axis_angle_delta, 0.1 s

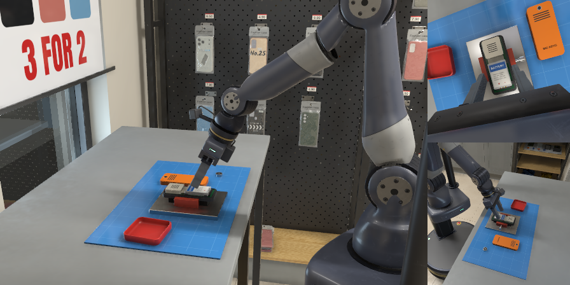R 470 181 80, 36 24 -90, 56 -83 1, 52. Camera -278 862 518, 68 -66 -32, -70 -72 0

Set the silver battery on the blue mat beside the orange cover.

position: -0.1 0.1 -0.1; rotation: 0.68 0.73 0.07 0.3
